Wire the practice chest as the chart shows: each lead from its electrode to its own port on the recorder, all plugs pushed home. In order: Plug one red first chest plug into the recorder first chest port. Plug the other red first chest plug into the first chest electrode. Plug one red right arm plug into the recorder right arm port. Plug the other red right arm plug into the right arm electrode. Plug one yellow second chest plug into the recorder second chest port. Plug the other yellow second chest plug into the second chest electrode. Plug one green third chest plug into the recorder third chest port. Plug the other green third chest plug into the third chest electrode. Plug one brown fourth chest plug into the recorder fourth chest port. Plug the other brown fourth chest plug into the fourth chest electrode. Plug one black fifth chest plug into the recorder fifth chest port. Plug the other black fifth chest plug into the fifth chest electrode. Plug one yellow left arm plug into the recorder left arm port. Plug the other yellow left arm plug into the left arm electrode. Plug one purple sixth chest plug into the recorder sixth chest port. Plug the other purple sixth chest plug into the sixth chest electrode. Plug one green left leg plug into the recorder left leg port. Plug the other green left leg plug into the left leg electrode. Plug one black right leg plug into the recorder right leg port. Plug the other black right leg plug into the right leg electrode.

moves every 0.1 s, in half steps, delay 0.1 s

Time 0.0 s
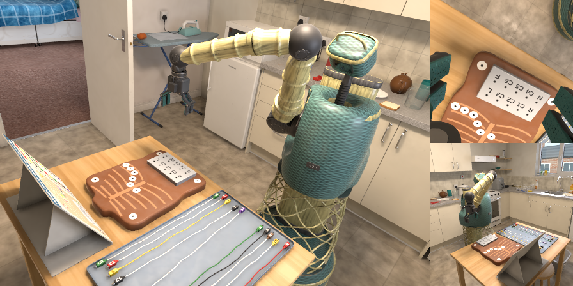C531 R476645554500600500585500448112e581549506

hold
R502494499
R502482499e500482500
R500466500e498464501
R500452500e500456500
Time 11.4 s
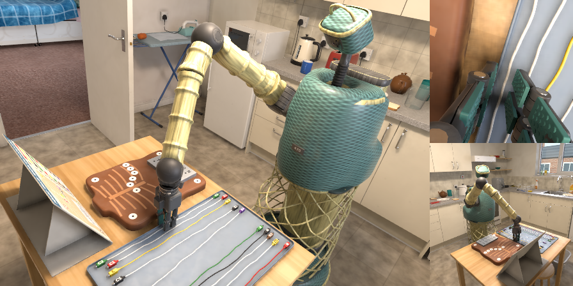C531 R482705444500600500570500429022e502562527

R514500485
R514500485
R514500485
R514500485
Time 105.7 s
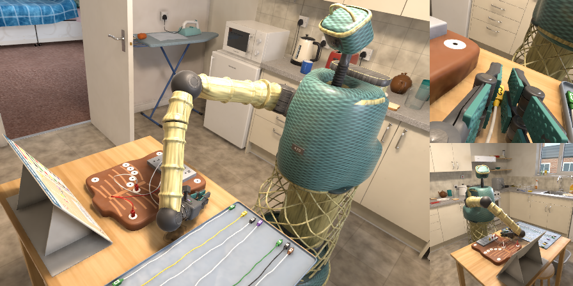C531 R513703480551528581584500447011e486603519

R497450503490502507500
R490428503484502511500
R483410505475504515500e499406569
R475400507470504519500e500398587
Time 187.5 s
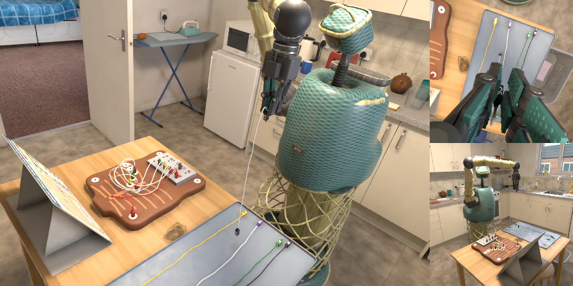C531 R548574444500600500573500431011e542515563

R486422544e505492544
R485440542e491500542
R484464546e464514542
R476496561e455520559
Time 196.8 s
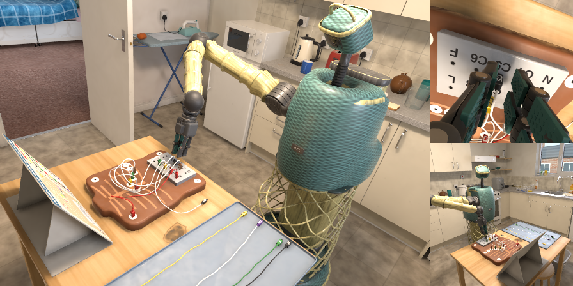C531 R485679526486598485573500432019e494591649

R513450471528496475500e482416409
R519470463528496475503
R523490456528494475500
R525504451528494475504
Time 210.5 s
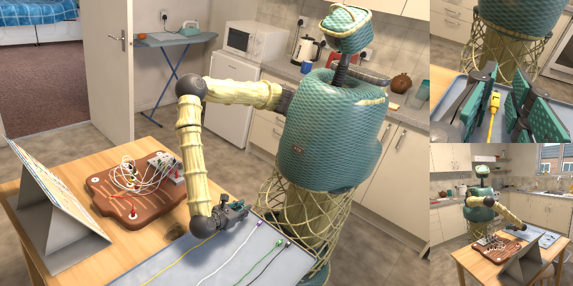C531 R551701463568527569571500430021e491605511

R502520501
R501514502
R500506500
R500504500499500502500
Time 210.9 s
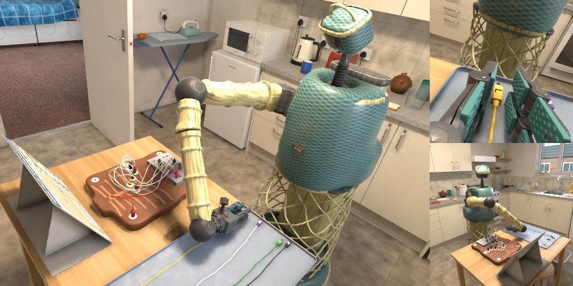C531 R551703463568527569571500430021e491607510

R500504500499500502490
R500504500499500502490
R500504500500500500490e497506503
R500504500500500500494e497508503
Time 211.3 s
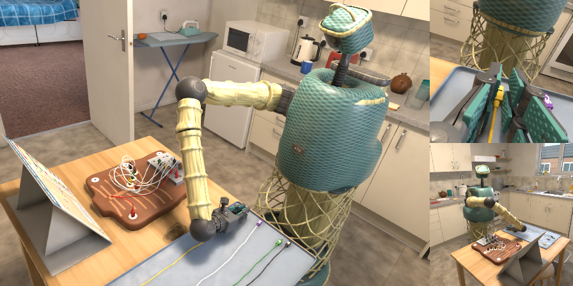C531 R551703463568527568571500430012e491607510

R500504500501500502494
R500504500499500502494
hold
hold
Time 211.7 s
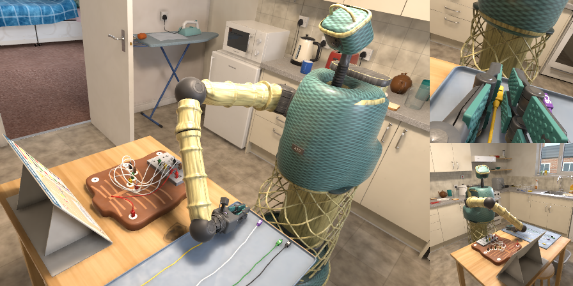C531 R551703463568527568571500430011e491607511

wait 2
R500494500
R500478500
R500450500495500506500
R500428500492500509500e501434527
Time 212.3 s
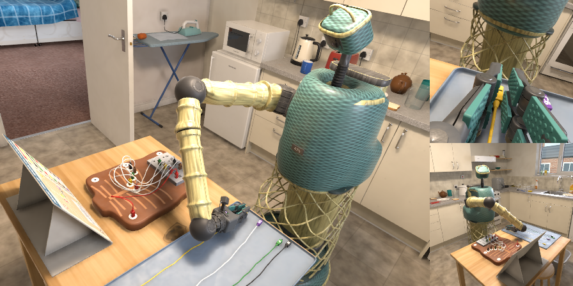C531 R551700463568528568571500430011e491602512

R498408499486500515500e505410538
R497398497480500518500e511392547
R497390497477498521500e519384553
R499390498478498523500e525388557
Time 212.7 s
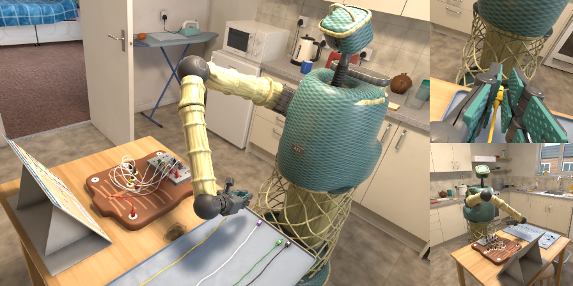C531 R551680463563544564571500430011e493580522

R499388498478500523500e532388559
R499390498478500523500e535394563
R499390498476500524500e538400566
R500394500476498524500e540408567
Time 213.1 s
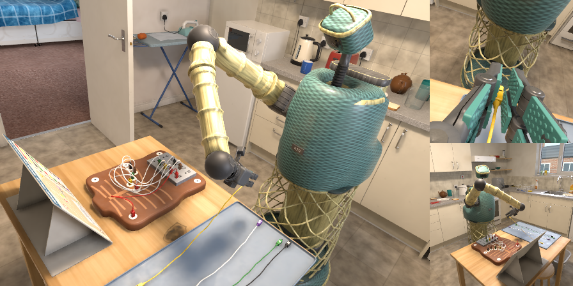C531 R550653462552568553571500430011e501557536

R499396498476498524500e544414566
R498402499476500524500e546422566
R496406495476500524500e546428566
R494412493474500524500e548434563
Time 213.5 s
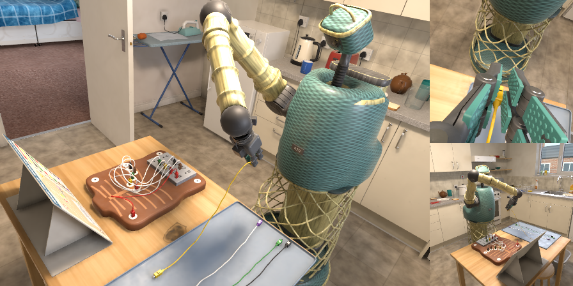C531 R550634462539583540572500430011e510539550

R491416490474498526500e546440559
R487418485474498526500e545450554
R476420476476500524500e539460541
R463424465479500521500e533470528
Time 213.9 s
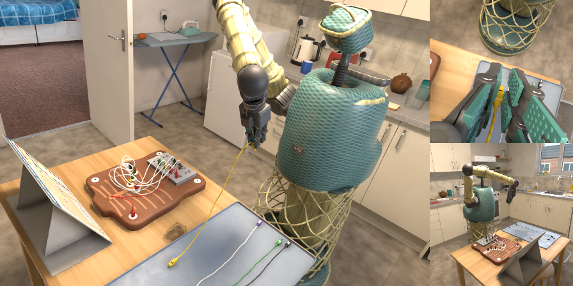C531 R547613458520596521572500431011e520528562

R454428457480500518500e529478514
R453432453482500518500e525482507
R459438458484500517500e521484502
R465450464486500515500e516488499
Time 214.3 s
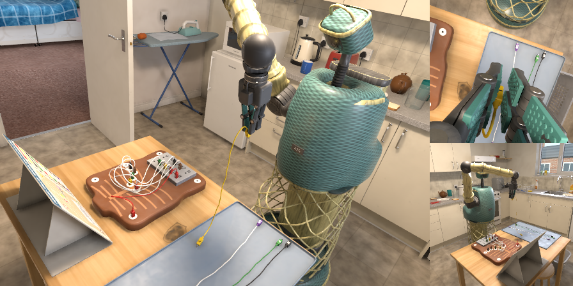C531 R538599450509599509572500431011e525524564

R476466474490500509500
R485480484493500506500
R494492493
hold
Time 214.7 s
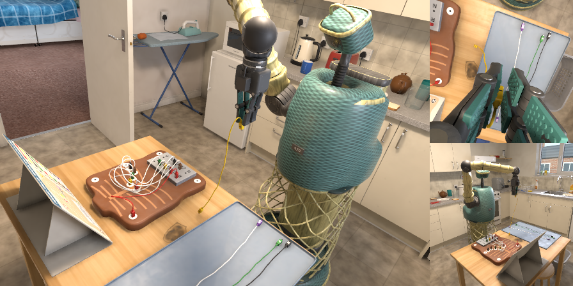C531 R533593445503600503572500431011e527523564

hold
hold
hold
hold
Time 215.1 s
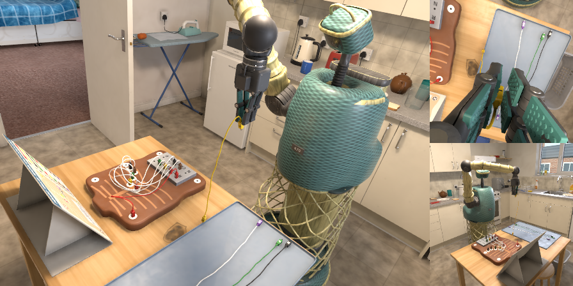C531 R533593445503600502572500431011e527523564

hold
R491500513
R480500531499500502500
R465498552497500503500e483504557
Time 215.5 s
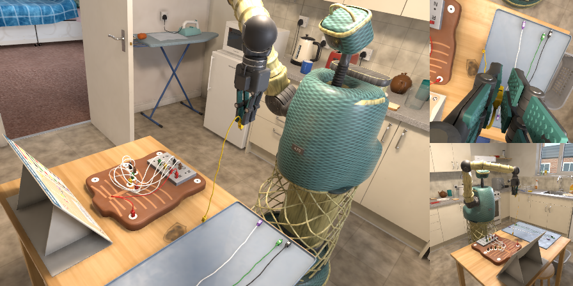C531 R532593447502600502572500431011e526523567

R458498564497500503500e478508569
R462500557
R474496539499500502500
R489470518
